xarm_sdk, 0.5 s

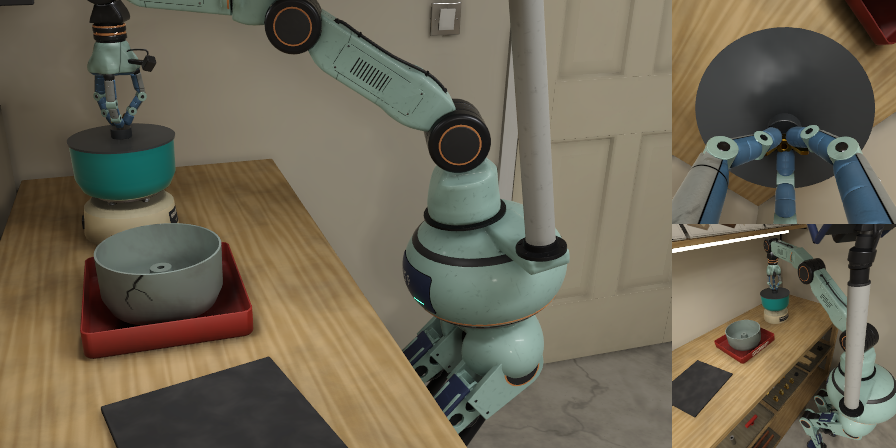R 586 -184 236, 0 -1 -100, 97 25 -1, 10, tips 0 -11 146, 10 5 146, -13 10 147. Base. Camera 568 1246 585, -26 -89 -38, -96 28 0
arm.set_servo_cartesian([586.1, -184.2, 236.0, -179.6, 0.8, 104.4])
arm.set_gripper_position(59)
arm.move_thumb(0.0, -11.2, 146.3)
arm.move_index(10.1, 5.3, 146.5)
arm.move_middle(-13.0, 9.5, 146.7)
base.move(0.0, 0.0, 0.0)

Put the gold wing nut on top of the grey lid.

arm.set_servo_cartesian([588.2, -184.2, 234.8, -180.5, 0.5, 39.7])
arm.set_gripper_position(0)
arm.move_thumb(-1.0, -1.2, 141.3)
arm.move_index(0.7, 1.6, 141.9)
arm.move_middle(1.0, -3.7, 137.6)
base.move(-0.1, 0.0, 0.0)
